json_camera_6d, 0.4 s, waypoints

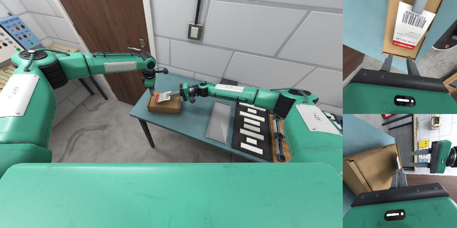R -1 -124 737, -93 10 35, -34 -55 -76, 0. L -121 -145 738, 0 56 83, -2 83 -56, 40. Base. Head 0 56. Camera 670, 0 -56 -83
{"right": {"position": [-0.001, -0.124, 0.737], "rotation": [-0.115, 0.827, -0.550, -0.342, -0.553, -0.760], "gripper": 0.000}, "left": {"position": [-0.121, -0.145, 0.738], "rotation": [1.000, 0.023, -0.010, -0.024, 0.829, -0.558], "gripper": 0.040}, "base": [0.000, 0.000, 0.000], "head": [-0.001, 0.978]}

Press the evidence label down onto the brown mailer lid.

{"right": {"position": [0.005, -0.106, 0.762], "rotation": [-0.119, 0.827, -0.549, -0.341, -0.553, -0.760], "gripper": 0.000}, "left": {"position": [-0.092, -0.123, 0.760], "rotation": [1.000, 0.023, -0.009, -0.025, 0.829, -0.559], "gripper": 0.040}, "base": [0.000, 0.000, 0.000], "head": [-0.016, 0.983]}
